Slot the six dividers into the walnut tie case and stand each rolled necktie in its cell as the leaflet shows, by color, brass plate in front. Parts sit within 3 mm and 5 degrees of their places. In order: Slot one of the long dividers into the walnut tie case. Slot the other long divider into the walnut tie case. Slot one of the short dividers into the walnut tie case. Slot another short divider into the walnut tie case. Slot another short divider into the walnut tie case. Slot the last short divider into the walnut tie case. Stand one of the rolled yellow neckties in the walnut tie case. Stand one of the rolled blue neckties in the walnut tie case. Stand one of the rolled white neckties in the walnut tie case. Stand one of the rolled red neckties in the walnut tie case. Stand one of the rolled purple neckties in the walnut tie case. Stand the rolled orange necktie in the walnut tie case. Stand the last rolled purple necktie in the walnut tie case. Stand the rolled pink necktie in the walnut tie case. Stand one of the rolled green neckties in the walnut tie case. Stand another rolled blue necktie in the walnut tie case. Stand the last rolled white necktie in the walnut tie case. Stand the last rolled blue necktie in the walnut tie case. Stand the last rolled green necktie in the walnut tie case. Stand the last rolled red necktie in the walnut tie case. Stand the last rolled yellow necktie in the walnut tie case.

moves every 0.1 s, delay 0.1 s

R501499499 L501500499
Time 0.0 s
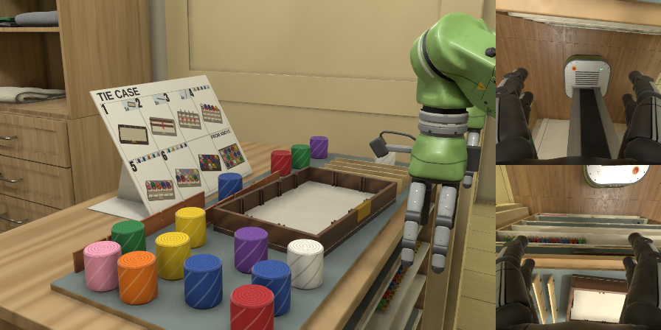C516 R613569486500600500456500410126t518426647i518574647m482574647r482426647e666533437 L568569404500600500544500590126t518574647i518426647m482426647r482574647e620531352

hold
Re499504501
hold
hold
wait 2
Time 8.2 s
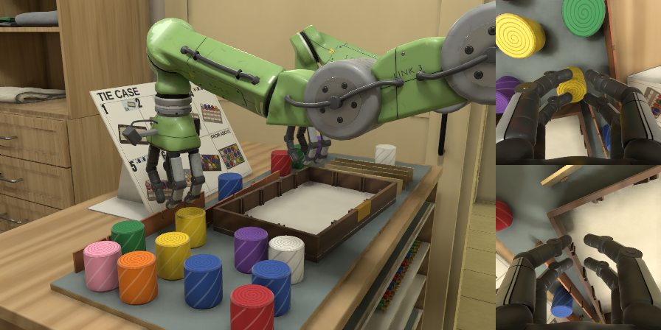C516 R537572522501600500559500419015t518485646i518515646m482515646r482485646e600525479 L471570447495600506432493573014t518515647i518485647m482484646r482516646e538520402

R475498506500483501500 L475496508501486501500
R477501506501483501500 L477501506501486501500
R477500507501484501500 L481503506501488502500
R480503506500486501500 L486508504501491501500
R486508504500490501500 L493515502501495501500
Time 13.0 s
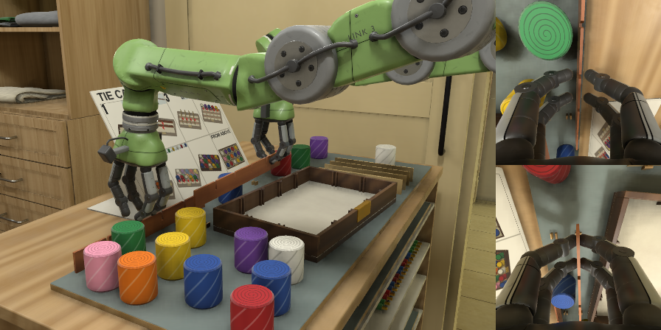C516 R519572529499600500587501450000t518494645i518507646m482507646r482493645e586512487 L456577452491599505414490550014t518515647i518485647m482484646r482516646e527510407

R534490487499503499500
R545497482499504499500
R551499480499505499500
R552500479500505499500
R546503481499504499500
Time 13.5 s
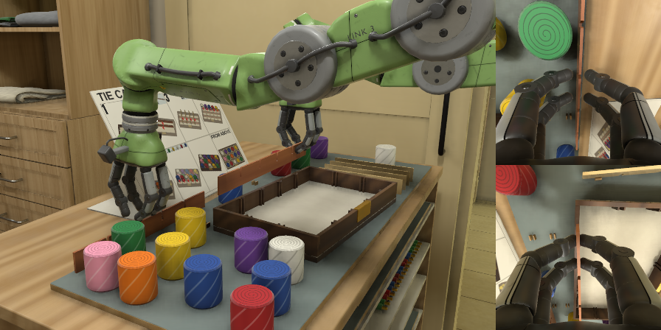C516 R537566523499600501584501445000t518494645i518507646m482507646r482493645e601518479 L456577452491599505414490550014t518515647i518485647m482484646r482516646e527510407

R533510487499503499500
R520515492
R509513496
R503507499
hold
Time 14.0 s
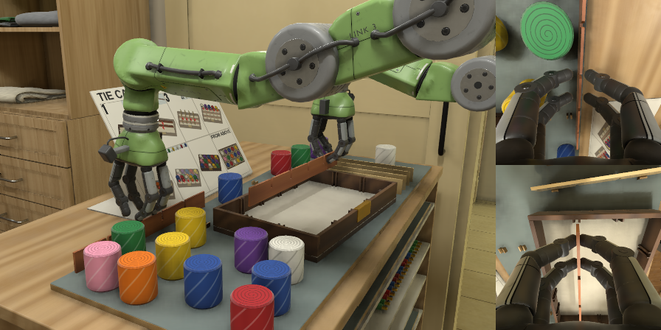C516 R552570517499600500581501441000t518494645i518507646m482507646r482493645e613523472 L456577452491599505414490550014t518515647i518485647m482484646r482516646e527509407

hold
hold
hold
R501501499500500499500 L501500500
R500503500 L500503501
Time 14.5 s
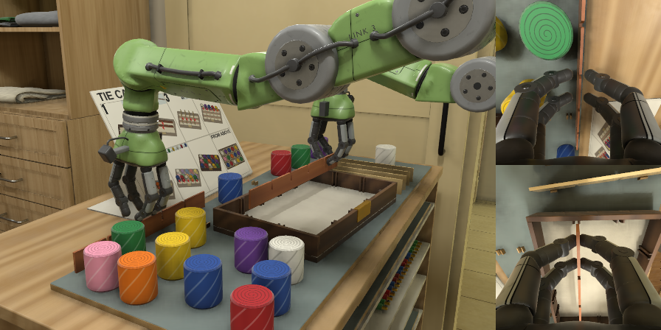C516 R552571517500600500581500441000t518494645i518507646m482507646r482493645e613524472 L456577452491599505414490550014t518515647i518485647m482484646r482516646e527510407

R499504500500500499500 L499510501
R499503500500500499500 L499516500500501500500
R500503500 L501516500
R501504499 L502512499
R501503498
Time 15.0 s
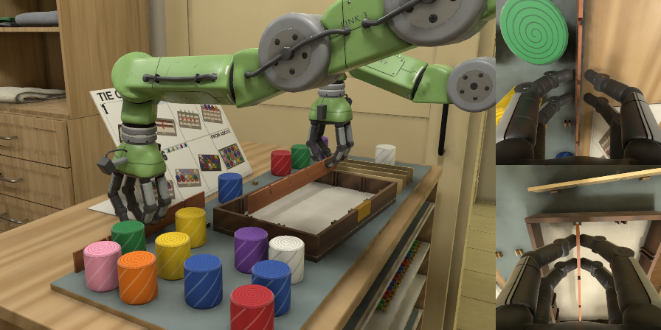C516 R551573518502600500581498441000t518494645i518507646m482507646r482493645e612524473 L455583453492600505414490551014t518515647i518485647m482484646r482516646e525506409

R501502497 L502500498
R500503498
R500505499
R500508499
R501512499
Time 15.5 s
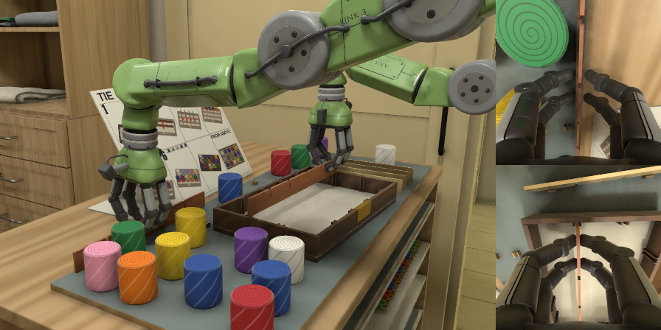C516 R551575517502600500581498441000t518494645i518507646m482507645r482493645e612525472 L455585453491599505414490551014t518515647i518485647m482484646r482516646e524506409

R501514499499500501500
R501514499 L502499498
R501512498
R501509498
R501506499
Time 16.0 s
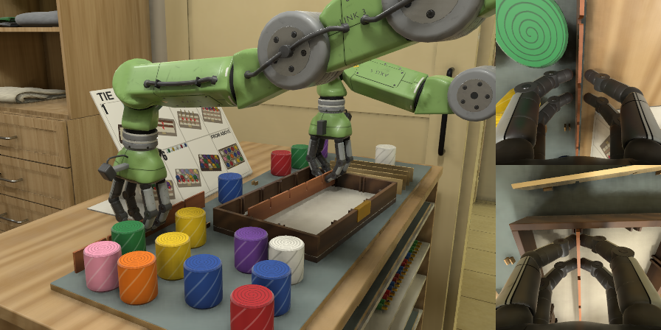C516 R551582517501600498581498441000t518494645i518507646m482507645r482493645e613528472 L455585453491599505414490551014t518515647i518485647m482484646r482516646e524506409

R501503499
hold
R501501499
hold
hold
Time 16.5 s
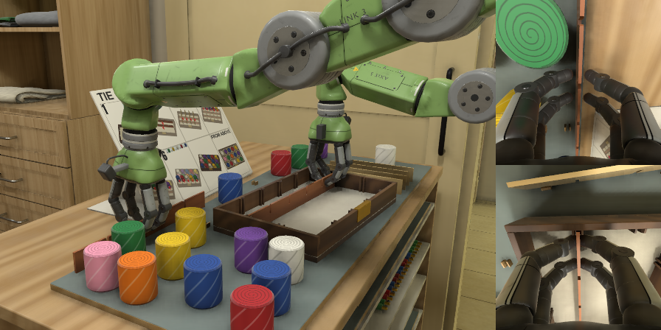C516 R551583517501600499581499441000t518494645i518507646m482507645r482494645e613529472 L455585453491599505414490551014t518515647i518485647m482484646r482516646e524506409

hold
hold
L503498498
Rr500536474
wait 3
Rt500513493i500478488m500479489r500520489 Lt500495500i500505500m500505500r500495500
R501500499t500499500i500499500m500499500r500501500
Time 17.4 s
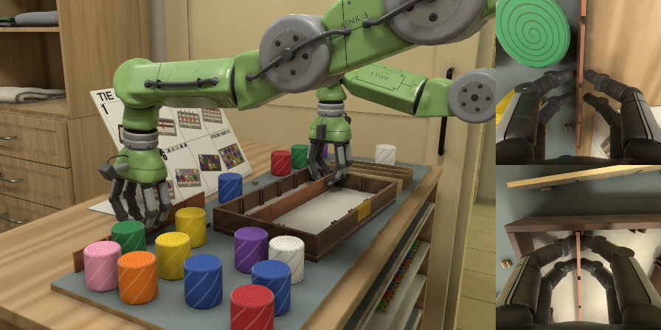C516 R551583517501600499581499441000t518494645i518507646m482507645r482493645e613529472 L455585453491599505414490551014t518515647i518485647m482484646r482516646e525507409

Ri500501500m500501500r500499500 L502500499t500495500i500505500m500505500r500495500
R501500499t500499500i500501500m500501500r500499500 L502501499t500495500i500505500m500505500r500495500
Rt500499499i500501499m500501499r500499499 Lt500495500i500505500m500505500r500495500
R501499499t500498500i500502500m500502500r500498500 L501500498t500497500i500505500m500505500r500495500
Rt500497500i500503500m500503500r500498500 Li500503499m500502499r500498499
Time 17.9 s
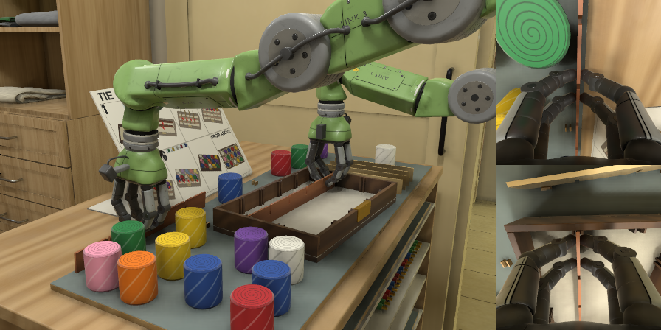C516 R551583517501600499581498441003t518491645i518509646m482509646r482491646e613529472 L455586453491599505414490551001t518508647i518491647m482491647r482509647e525506409

R501497499r500498500 L502499498t500488493i500518490m500517491r500483491
R501492499t500499500i500503500m500502500r500498500 L502494498t500477486i500532479m500531480r500469480
R501485500t500499500m500502500r500498500 L502486498t500471480i500540470m500539471r500461471
R503477501500502500500t500498501m500502501r500498501e498486502 L502472498t500472482m500538473r500462473e502503499
R506473502500504500500i500502501r500498501 L503462498i500539471r500463473
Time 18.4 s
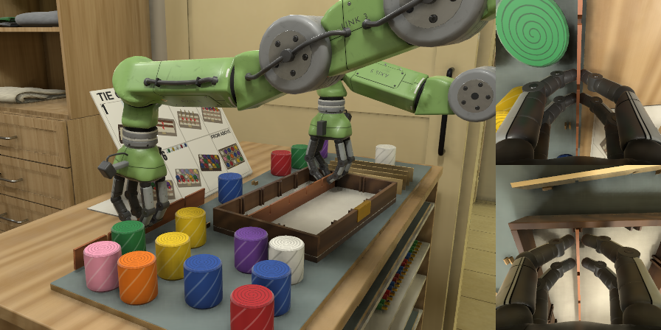C516 R551580517501600499581499441009t518488645i518513646m482512646r482488646e613528472 L455583453491599505414490551000t518506646i518493646m482493646r482506646e525508408

R515478506500511500500 L505460500
R524489511500519500500i500501500m500501500 L511468501
R533496518500527500500 L523479504500501499500
R540499522500533500500 L536490507499501498500
R544500524500535500500 L547498510499501498500
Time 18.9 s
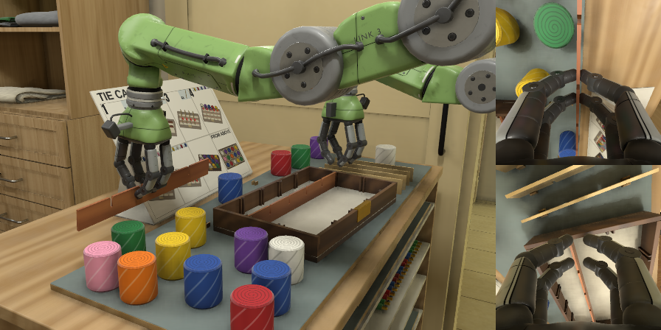C516 R560572522500600499563499422012t518486646i518514646m482514647r482486647e617524472 L459567454491599506415489551000t518506646i518493646m482493646r482506645e530512407

R544499523500536500500 L554499512498502498500
R543499523500536499500 L557500512498502498500
R543500522500536499500 L557499512499502497500
R543500523501535499500 L557501512499502497500
R542500522501535499500 L557501512498502497500
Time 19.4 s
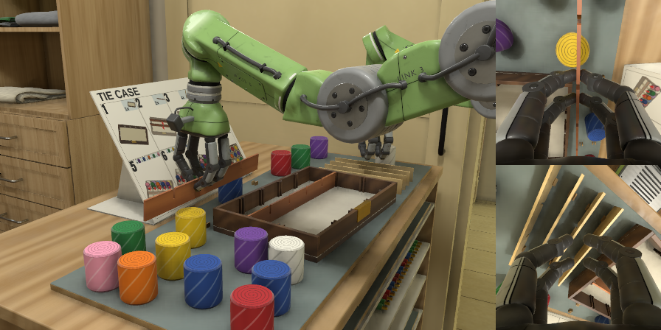C516 R583572535499600499503499400012t518486646i518514646m482514647r482486647e625527473 L486566460494600504416492553000t518506646i518493646m482493646r482506645e546524407

R539501521501532499500 L557500512
R534505517500527499500 L557500512498502498500
R523511511500518499500 L557500512499502497500
R512515506501510499500 L557500512499502497500
R504511501501504499500 L556500512499502497500
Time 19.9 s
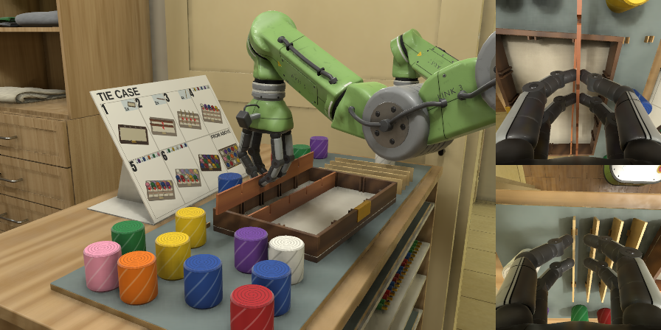C516 R601575545499600499453499412012t518486646i518514646m482514647r482486647e629530476 L515566467496600502417496556000t518506646i518493646m482493646r482506645e561529406

L553501511498502498500
L544505509
L533510506499501498500
L519512503
R500499499 L508510501
